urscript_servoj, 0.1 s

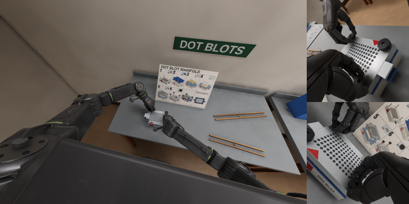R joints 18 20 -65 103 -7 -72 60, 401 -1 78, 0 0 -100, 99 17 0, 18, tips 13 24 105, 20 53 106, 5 55 105, -8 35 47, -18 35 43. L joints 48 29 -72 62 99 -67 -93, 484 128 78, 0 0 -100, 35 94 0, 18, tips 13 -25 105, 20 -56 105, 5 -56 105, -8 -35 47, -18 -35 43. Torso joints 870. Base. Camera 124 17 748, 54 12 -83, 22 -98 0
servoj([0.3140, 0.3520, -1.1422, 1.8010, -0.1198, -1.2609, 1.0539]) # right
rq_move(199) # right
set_thumb([0.013, 0.024, 0.105]) # right
set_index([0.020, 0.053, 0.106]) # right
set_middle([0.005, 0.055, 0.105]) # right
set_ring([-0.008, 0.035, 0.047]) # right
set_little([-0.018, 0.035, 0.043]) # right
servoj([0.8384, 0.5135, -1.2512, 1.0875, 1.7278, -1.1659, -1.6296]) # left
rq_move(198) # left
set_thumb([0.013, -0.025, 0.105]) # left
set_index([0.020, -0.056, 0.105]) # left
set_middle([0.005, -0.056, 0.105]) # left
set_ring([-0.008, -0.035, 0.047]) # left
set_little([-0.018, -0.035, 0.043]) # left
set_torso([0.870])
set_base([0.000, 0.000, 0.0000])

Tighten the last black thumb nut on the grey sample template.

servoj([0.3370, 0.3851, -1.1593, 1.8132, -0.0688, -1.2038, 0.9892]) # right
rq_move(200) # right
set_thumb([0.012, 0.023, 0.105]) # right
set_index([0.021, 0.054, 0.106]) # right
set_middle([0.005, 0.056, 0.105]) # right
set_ring([-0.008, 0.034, 0.048]) # right
set_little([-0.018, 0.034, 0.044]) # right
servoj([0.8199, 0.5411, -1.2429, 1.1413, 1.7136, -1.1042, -1.5317]) # left
rq_move(195) # left
set_thumb([0.013, -0.024, 0.105]) # left
set_index([0.020, -0.057, 0.105]) # left
set_middle([0.005, -0.057, 0.105]) # left
set_ring([-0.008, -0.034, 0.048]) # left
set_base([0.000, 0.000, -0.0001])
